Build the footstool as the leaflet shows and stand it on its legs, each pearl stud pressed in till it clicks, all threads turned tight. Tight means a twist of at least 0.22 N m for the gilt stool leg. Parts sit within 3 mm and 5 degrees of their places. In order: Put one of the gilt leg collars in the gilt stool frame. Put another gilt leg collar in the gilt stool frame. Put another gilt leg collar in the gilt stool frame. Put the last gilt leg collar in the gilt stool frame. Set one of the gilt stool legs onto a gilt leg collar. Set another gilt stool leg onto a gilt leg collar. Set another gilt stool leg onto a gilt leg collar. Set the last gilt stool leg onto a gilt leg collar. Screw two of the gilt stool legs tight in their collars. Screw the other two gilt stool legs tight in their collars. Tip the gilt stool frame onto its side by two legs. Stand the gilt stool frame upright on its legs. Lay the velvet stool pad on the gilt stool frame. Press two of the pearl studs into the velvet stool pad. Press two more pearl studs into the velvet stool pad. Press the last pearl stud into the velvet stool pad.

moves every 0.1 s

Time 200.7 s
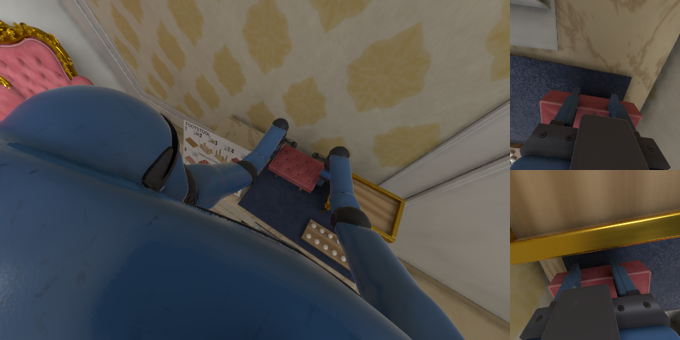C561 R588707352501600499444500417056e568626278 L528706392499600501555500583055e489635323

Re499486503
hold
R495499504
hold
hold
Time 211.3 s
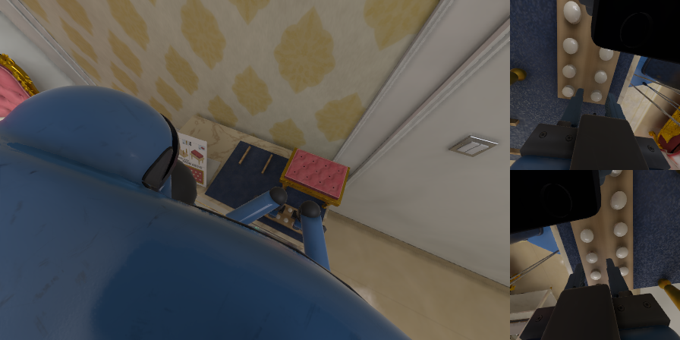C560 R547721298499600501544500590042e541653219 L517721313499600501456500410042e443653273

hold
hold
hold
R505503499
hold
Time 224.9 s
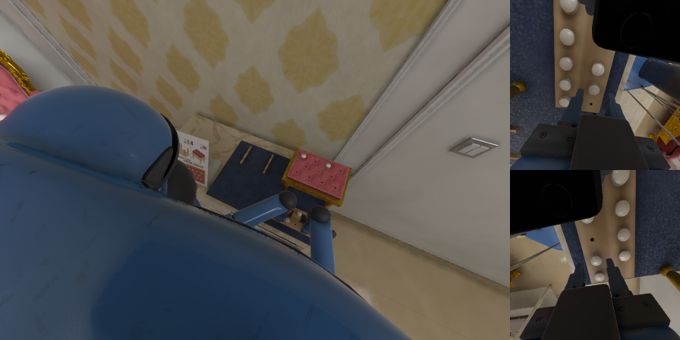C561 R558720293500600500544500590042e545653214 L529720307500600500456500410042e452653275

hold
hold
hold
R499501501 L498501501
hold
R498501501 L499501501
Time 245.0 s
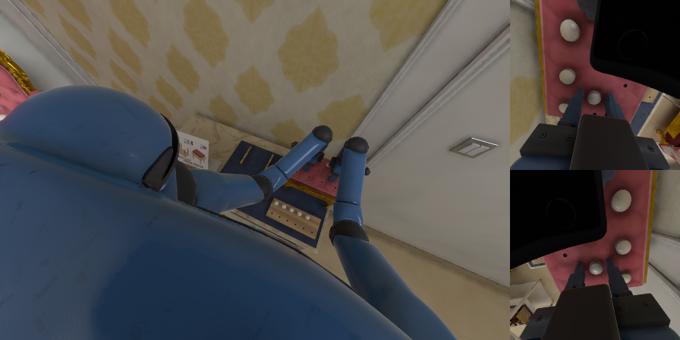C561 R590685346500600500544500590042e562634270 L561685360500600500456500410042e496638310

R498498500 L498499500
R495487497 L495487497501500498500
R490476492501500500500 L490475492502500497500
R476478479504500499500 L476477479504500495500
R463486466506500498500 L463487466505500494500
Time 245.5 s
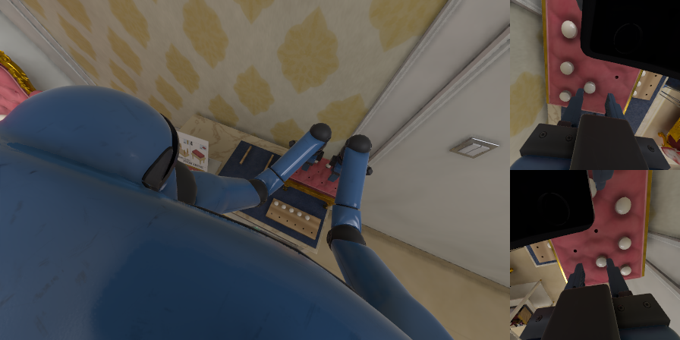C561 R584678341501600503544497590042e558638264 L556677355505600504456505410042e489642304

R455498458506500498500 L454499458504500494500
R452508456505500499500 L452509456502500496500
R455523458499500500500 L454523458499500501500
R460536462494500502500 L458536463496500505500
R469549470493500502500 L466550471494500507500
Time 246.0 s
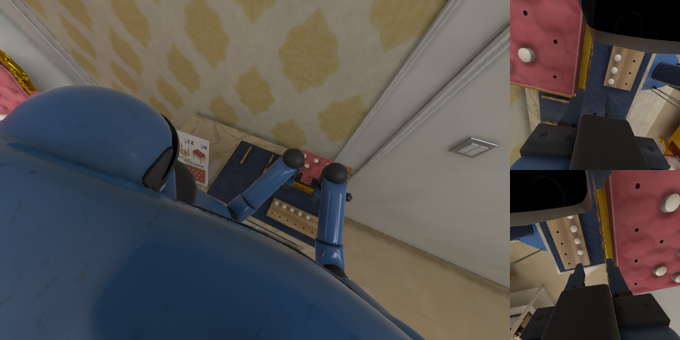C560 R563685320502600506544494589042e549650241 L534685334507600506456509411042e466653285

R478558478494500502500 L475558479494500507500
R485560486496500501500 L483560486496500505500
R491556492 L489557492
R495543495 L493544496
R497529498 L496529498
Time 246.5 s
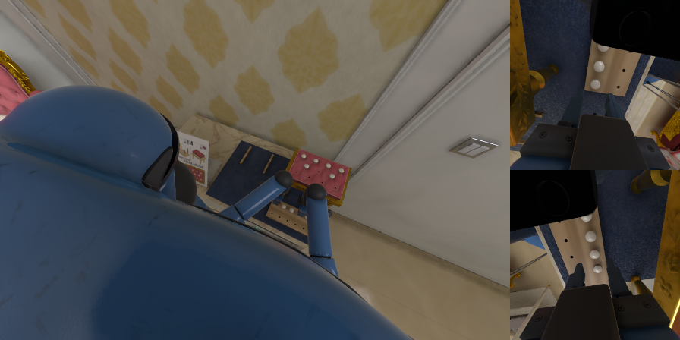C561 R555714311501600500545500590042e546652232 L526714326500600500456500410042e458653278

R498519500 L498519500
R498513500 L498513500
R499507500 L499507500
L498503500
hold
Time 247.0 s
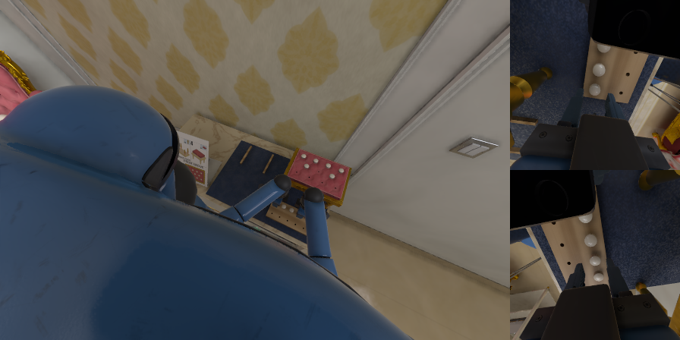C561 R555720311500600500545500590042e546652232 L525720326500600500456500410042e458653278

hold
hold
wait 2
R499501501 L499501501
hold
hold
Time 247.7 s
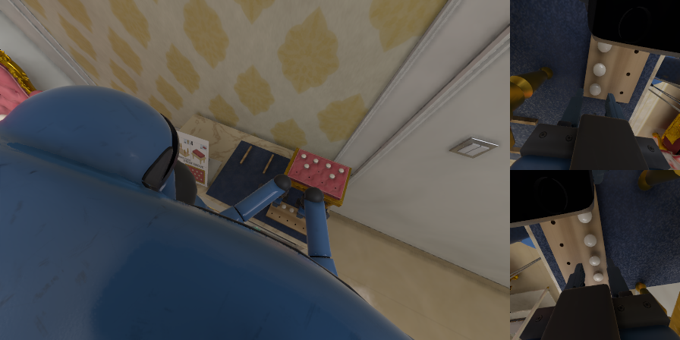C561 R555720312500600500545500590042e546652232 L526720326500600500456500410042e458653278

hold
R498510500 L499510500
R499518500 L500519500
R499518500 L499518500
R499513500 L499513500
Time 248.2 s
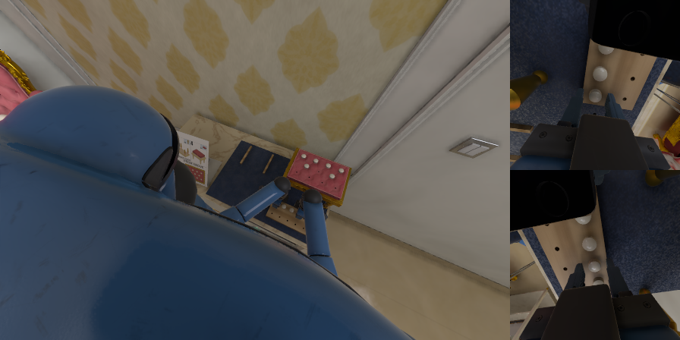C561 R555726312500600500545500590042e546652234 L526726326500600500456500410042e459653279

R498507500 L498508500
R498503500
hold
R499500499500500500460 L499500500500500500460
R499500500500500500460 L499500500500500500460
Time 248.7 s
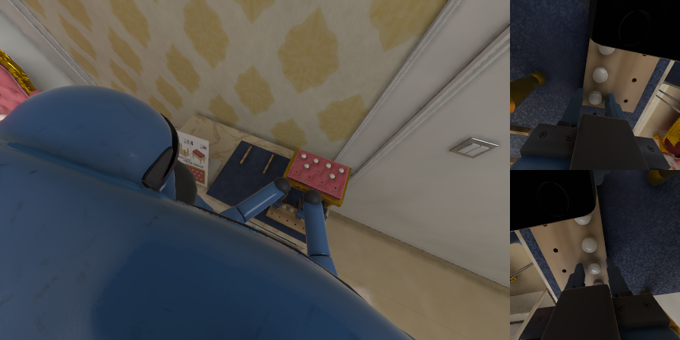C561 R556727312500600500545500590042e546652234 L526727326500600500456500410041e459653279

R499501500500500500460 L499501500500500500460
R498501500 L498501500500500500466
R498501500500500500465
hold
hold
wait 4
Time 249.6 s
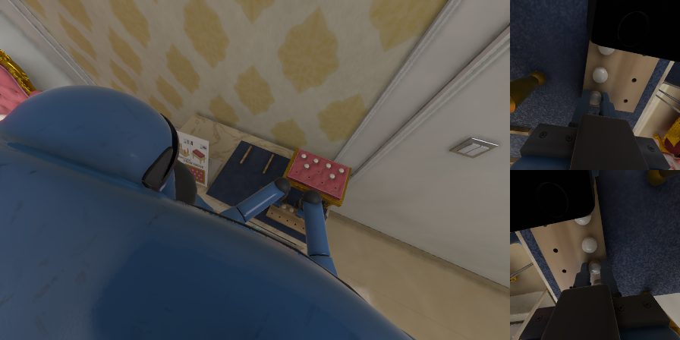C561 R555727312500600500545500590022e546652234 L526727326500600500456500410022e459653279

R499493500 L499494500
R499484500 L499486500
R498474500 L498476500
R498465500 L498466501
R500456502 L499455502
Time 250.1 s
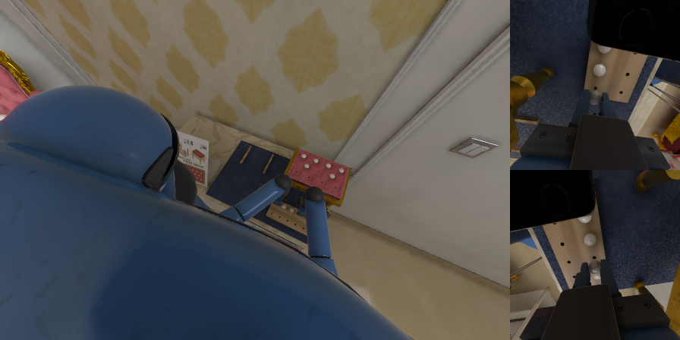C561 R555716312500600501545499590022e546652232 L526717326500600500456500410022e458653278

R502450505 L501447504
R507447511501500500500 L507445509501500499500
R512448517503500499500 L513447516502500497500
R517454524504500499500 L520452525503500495500
R522462531503500499500 L526460532504500494500
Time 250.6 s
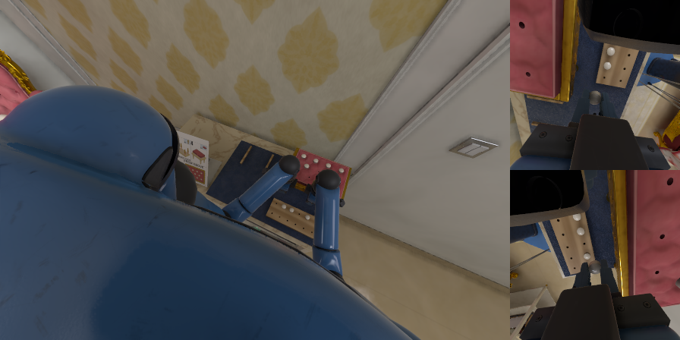C561 R561688319501600505545495589022e548650240 L532687333505600504456506410022e465653284

R526473534 L529473536503500496500
R527483535499500500500 L530486538501500499500
R524492530496500500500 L525495532500500502500
R519498523495500500500 L518500523498500503500
R512500515497500500500 L510502514496500504500
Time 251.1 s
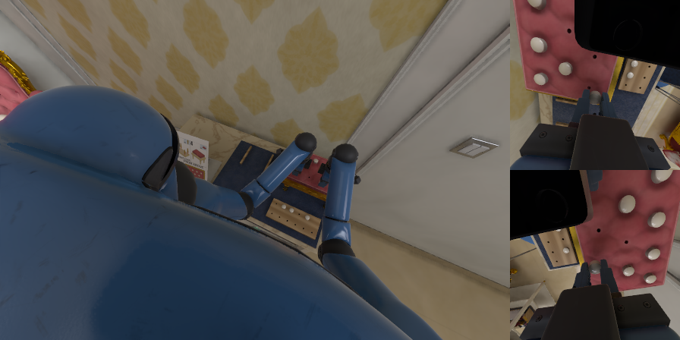C561 R575680335500600501544499590022e554642259 L547680350505600504456506410022e481647298

R506500509 L504501507496500505500
R501500504 L500500502498500504500
R498500500500500500500
hold
hold
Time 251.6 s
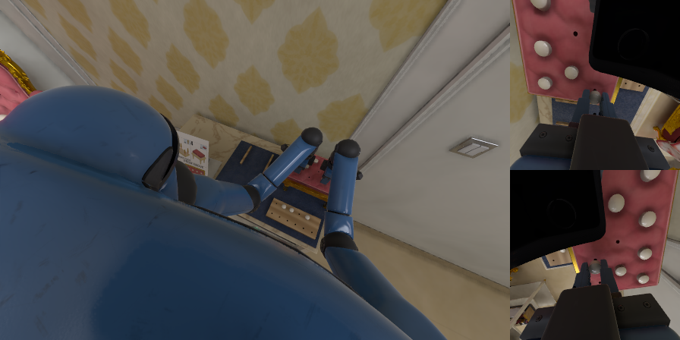C561 R577680338500600500544500590022e555640263 L549680353500600500456500410022e486644303

hold
R499501500
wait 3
L498500500
hold
L498500500
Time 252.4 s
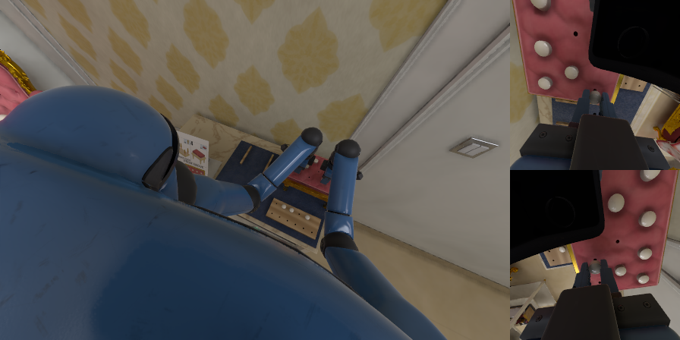C561 R577680338500600500544500590022e555640263 L549680353500600500456500410022e486644303

hold
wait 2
R498502500 L498502500
R498504500 L498504500
R499505500 L497505500
R499505500 L497505499
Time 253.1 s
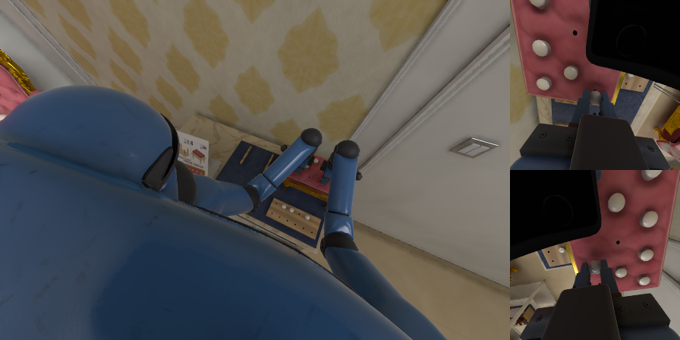C561 R577681338500600500544500590022e555640263 L548681353500600500456500410022e486645303

R498505499 L498505500
R498505499 L499505500
R498505500 L499505500500500499500
R499505500 L498505500
hold
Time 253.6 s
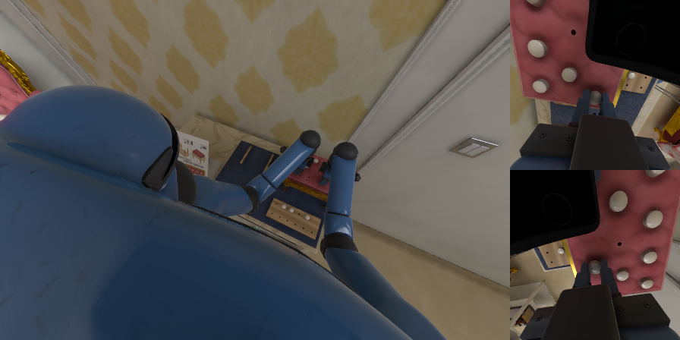C561 R577684338500600500544500590022e555640262 L548684353500600500456500410022e485645302

L498501500
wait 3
R498505500 L498505500
R498510499 L498510500
R498512499 L498512499
R498512499 L498512499
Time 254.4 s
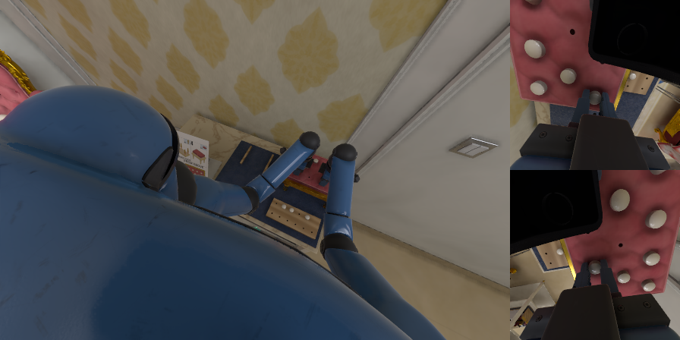C560 R577686339500600500544499590022e556641262 L549686353501600501456501410022e485645302

hold
R498512500 L498512500
hold
hold
R498506500498500501512 L498506500498500501512
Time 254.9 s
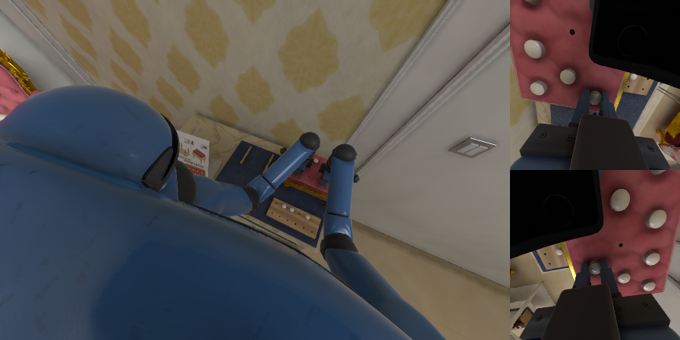C560 R578686340501600501544498590022e556641263 L549686354501600501456502410022e486645303

R498501499498500501520 L497501499498500501520
R498500499 L497500499
hold
R497499499500500500500 L498499499
R497497499 L498498498501500499500
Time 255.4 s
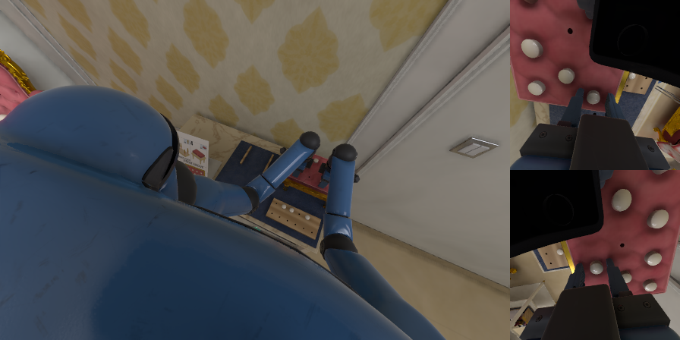C561 R577685338500600500544500590042e555641262 L548685352500600500456500410042e485645302

R497486496504500499500 L498488497503500497500
R495476490507500498500 L495479492504500494500
R487480472508500497500 L488487474504500494500
R479492453508500498500 L480503455502500496500
R476512445502500500500 L476519448499500501500
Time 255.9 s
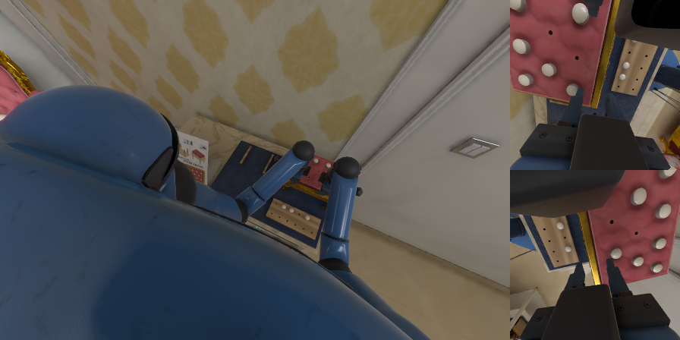C561 R571678323503599513544487589042e551648246 L543681338508600505456508410042e476650292

R477532447494500501500 L476532450496500505500
R483550461491500502500 L481546461495500506500
R490560476491500502500 L486556474496500504500
R494563487494500502500 L491557485498501502500
R496559493 L494553491
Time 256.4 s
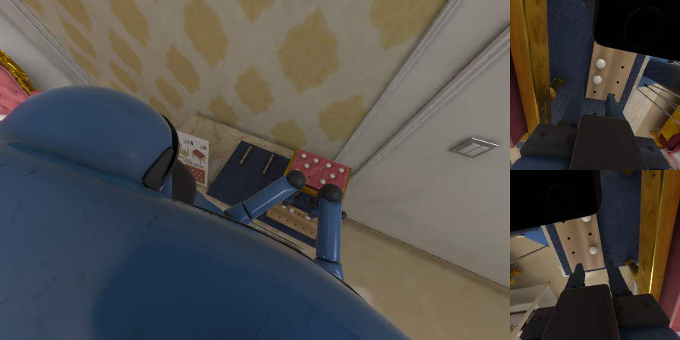C561 R565707307500600500545500590042e547652229 L536708322500600500455500410042e463653281

R497544495 L496540494
R497528497 L497527497
R498518498 L498517499
R499512499 L498512500
R499507501
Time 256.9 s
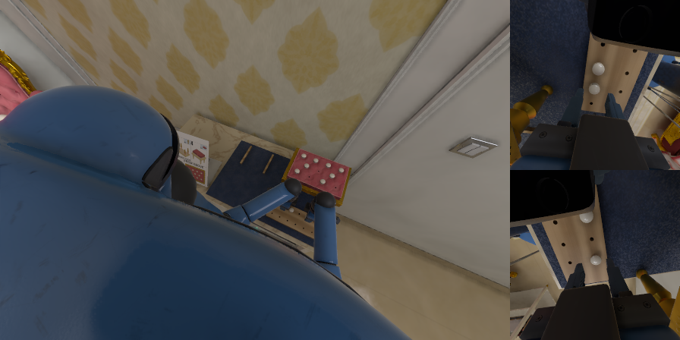C561 R565720307500600500545500589042e547653229 L535720321500600500455500411042e463653281

hold
hold
L498501500
hold
hold
